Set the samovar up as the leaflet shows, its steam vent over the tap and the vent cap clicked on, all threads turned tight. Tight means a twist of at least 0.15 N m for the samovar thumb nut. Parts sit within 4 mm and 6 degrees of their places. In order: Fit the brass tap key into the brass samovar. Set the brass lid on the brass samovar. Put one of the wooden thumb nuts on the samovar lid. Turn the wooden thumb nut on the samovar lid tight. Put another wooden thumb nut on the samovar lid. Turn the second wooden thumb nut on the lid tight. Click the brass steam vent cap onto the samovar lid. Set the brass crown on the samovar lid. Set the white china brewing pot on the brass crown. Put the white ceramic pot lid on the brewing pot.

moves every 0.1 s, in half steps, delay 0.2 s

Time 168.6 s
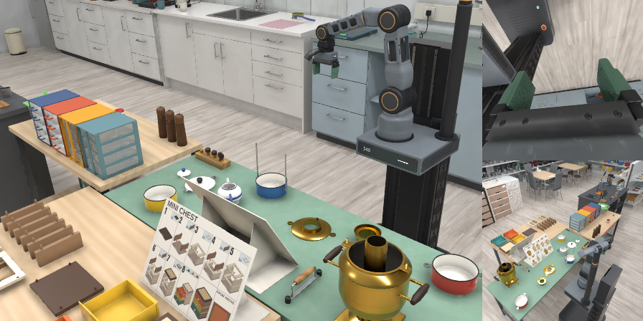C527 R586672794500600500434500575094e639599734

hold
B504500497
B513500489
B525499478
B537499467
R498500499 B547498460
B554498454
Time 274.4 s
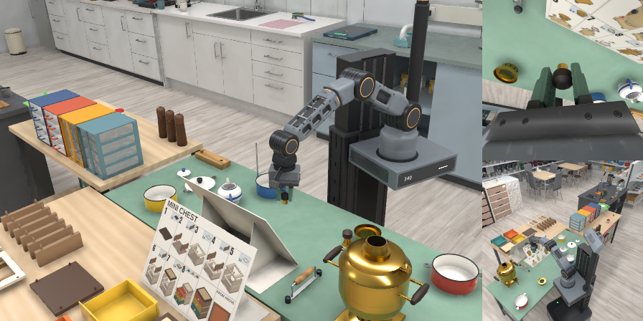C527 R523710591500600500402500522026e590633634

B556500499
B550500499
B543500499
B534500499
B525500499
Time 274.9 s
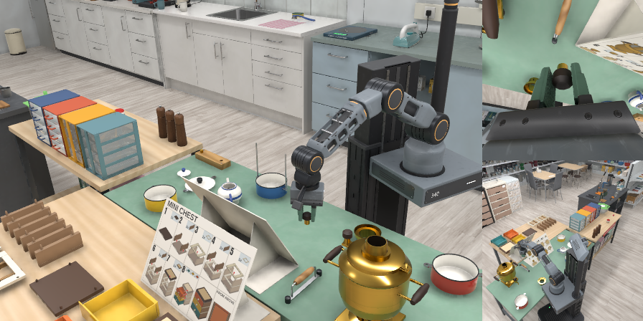C527 R536710563500600500402500522026e602633607

B516500499
hold
hold
hold
hold
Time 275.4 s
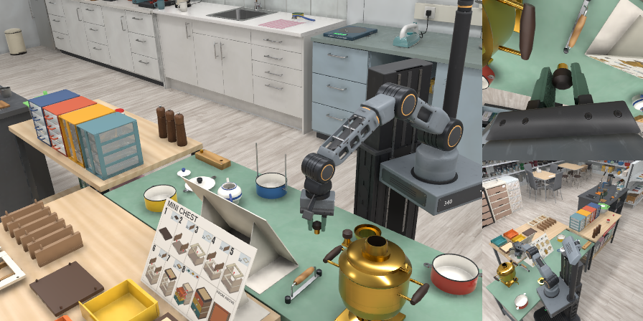C527 R540710554500600500403500523026e605633600

hold
hold
hold
hold
hold
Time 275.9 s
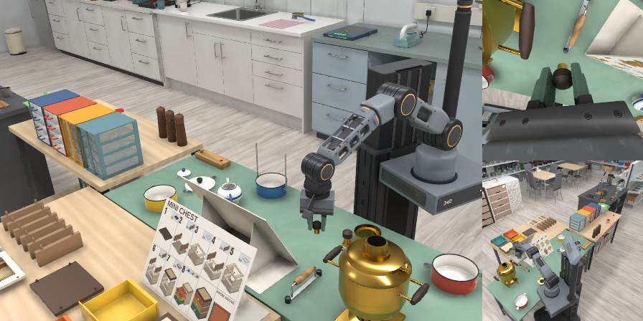C527 R540710554500600500403500522026e605633600

hold
R504494498500494500500
R510488497500486500500
R517480495500476500500
R519474492500468500500
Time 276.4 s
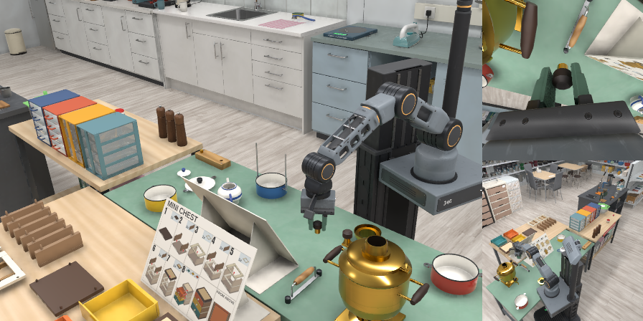C527 R541709554500600500401500517026e606632600

R523472490500464500500
R524472489500462500500
R524472489500464500500
R524474489501464498500
R526476487501462498500
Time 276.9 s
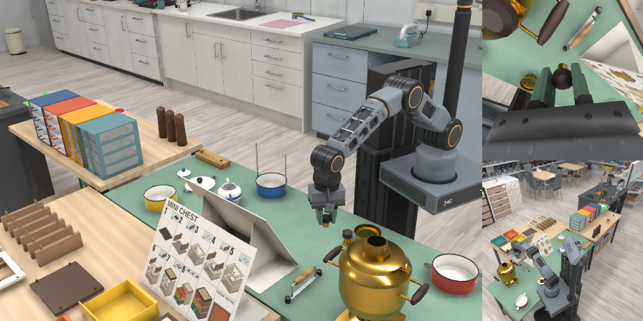C527 R547702551500600500401500483026e610626601

R527476485500462500500
R525478484500464500500
R526478483500464500500
R528480481500464500500
R528482481500462500500
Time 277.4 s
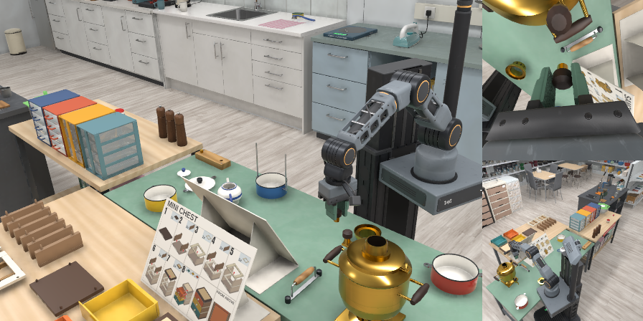C527 R554695547500600500414500449026e615623600

R527484478500462500500
R526486477500464500500
R526486477498464499500
R526488477498464499500
R527490475500464500500
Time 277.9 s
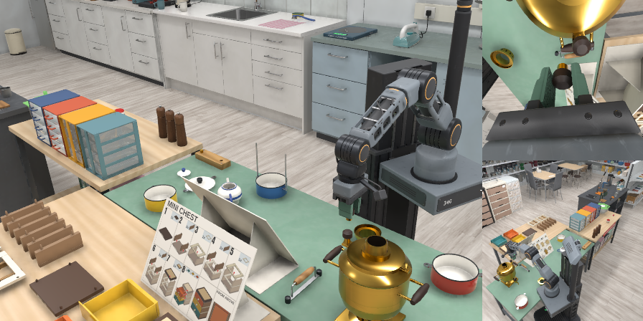C527 R562691540500600500440500420026e619621599

R528492474500462500500
R527494473500462500500
R527494473500464500500
R525496471500464500500
R525498471500462500500
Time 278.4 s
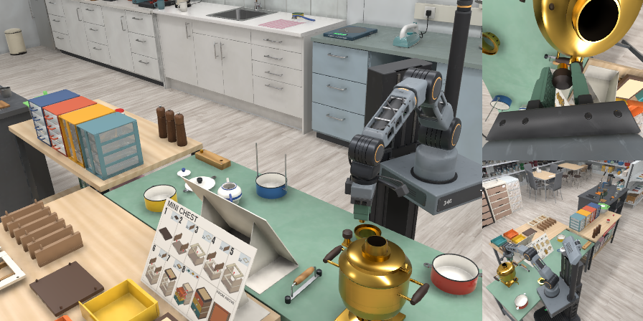C527 R569689534500600500469500405026e622621596

R525500471500462500500
R525500471500464500500
R524502470500464500500
R524504470500462500500
R521504471498464499500
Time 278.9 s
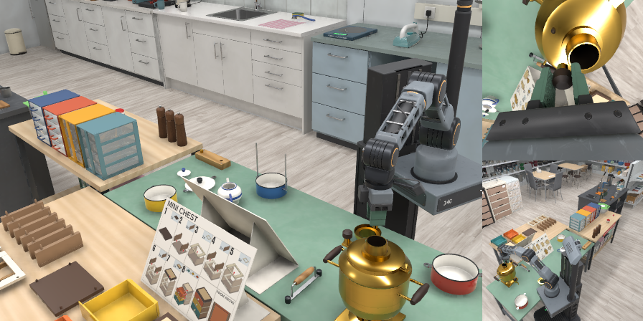C527 R576689525500600501505501400026e624623592

R522506472498464499500
R522506469500462500500
R523506467500462500500
R522508469499464502500
R521508471499464502500
